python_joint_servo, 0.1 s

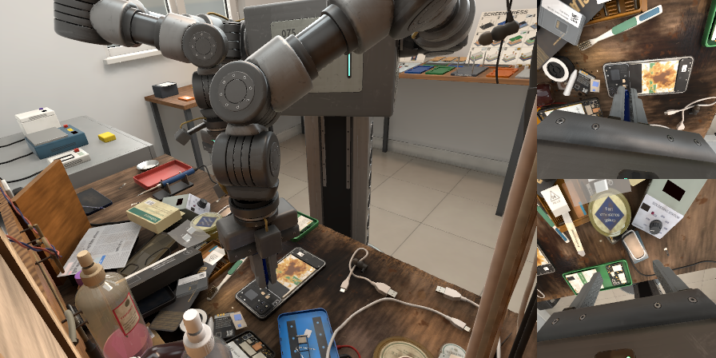R joints 108 19 -108 135 -70 4 48, 371 -140 92, 0 0 -100, -41 -91 0, 88. L joints 106 -6 -129 74 -54 26 -139, 579 26 48, 0 0 -100, -75 67 0, 8. Torso joints 624. Base. Camera 912 215 425, -80 -39 -47, -38 92 -11
right.servo_j([1.892, 0.332, -1.882, 2.363, -1.214, 0.072, 0.845])
right.gripper.move(0.088)
left.servo_j([1.857, -0.102, -2.257, 1.298, -0.934, 0.458, -2.421])
left.gripper.move(0.008)
torso.move(0.624)
base.move(0.000, 0.000, 0.000)

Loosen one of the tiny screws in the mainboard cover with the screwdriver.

left.servo_j([1.848, -0.103, -2.260, 1.295, -0.930, 0.452, -2.421])
left.gripper.move(0.000)
